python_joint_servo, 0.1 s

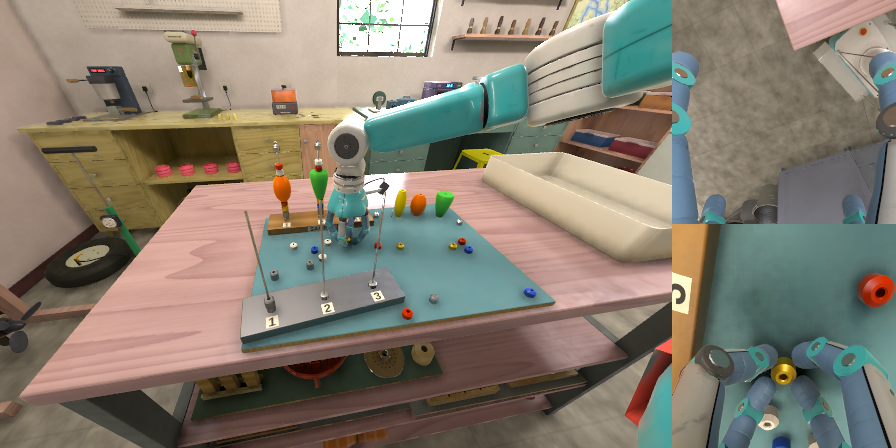R joints 53 47 -70 81 71 -73 -85, 481 -278 26, 0 0 -100, -65 76 0, 18, tips 0 -15 123, 16 0 123, 0 16 123, -17 0 123. L joints 88 60 -59 91 -79 107 -37, 476 258 403, 0 0 -100, 0 -100 0, 126, tips 0 73 123, 73 0 123, 0 -73 123, -73 0 123. Torso joints 589. Base. Head -32 34. Camera 152 -46 341, 70 -43 -57, -52 -85 0
right.servo_j([0.921, 0.812, -1.218, 1.421, 1.233, -1.270, -1.485])
right.gripper.move(0.018)
right.move_thumb(0.000, -0.015, 0.123)
right.move_index(0.016, 0.000, 0.123)
right.move_middle(0.000, 0.016, 0.123)
right.move_ring(-0.017, 0.000, 0.123)
left.servo_j([1.542, 1.047, -1.029, 1.595, -1.373, 1.862, -0.646])
left.gripper.move(0.126)
left.move_thumb(0.000, 0.073, 0.123)
left.move_index(0.073, 0.000, 0.123)
left.move_middle(0.000, -0.073, 0.123)
left.move_ring(-0.073, 0.000, 0.123)
torso.move(0.589)
base.move(0.000, 0.000, 0.000)
head.move(-0.551, 0.601)

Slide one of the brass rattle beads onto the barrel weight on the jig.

right.servo_j([0.920, 0.810, -1.218, 1.417, 1.232, -1.268, -1.486])
right.gripper.move(0.009)
right.move_thumb(0.000, -0.010, 0.123)
right.move_index(0.011, 0.000, 0.123)
right.move_middle(0.000, 0.011, 0.123)
right.move_ring(-0.012, 0.000, 0.123)
head.move(-0.549, 0.601)
